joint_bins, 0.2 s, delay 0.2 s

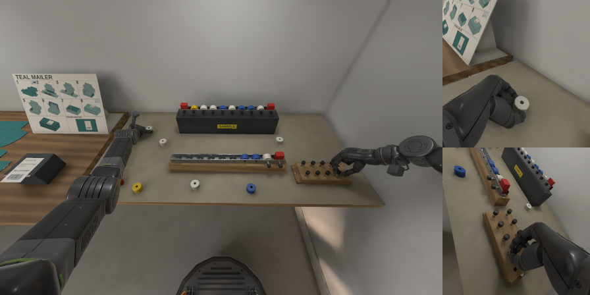R joints 76 81 -92 83 122 -47 -53, 445 -469 66, -3 4 -100, 78 63 0, 7, tips 15 35 124, 24 56 126, 6 58 125, -10 40 64, -21 39 58. L joints 55 19 -11 28 14 -23 69, 756 404 16, 64 -38 -67, -51 -86 0, 18, tips 15 -22 124, 15 -67 125, 7 -43 72, -10 -40 64, -22 -39 58. Torso joints 296. Base. Head 0 45. Camera 93 -2 586, 68 0 -73, 0 -100 0

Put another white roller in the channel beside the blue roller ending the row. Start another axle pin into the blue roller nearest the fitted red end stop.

134 131 133 133 122 120 135 0 128 128 128 128 128 128 128 128 128 128 128 127 128 128 127 124 130 129 143 127 117 129 5 128 127 128 128 129 128 128 128 127 128 128 127 128 128 127 128 128 128 128 128 128
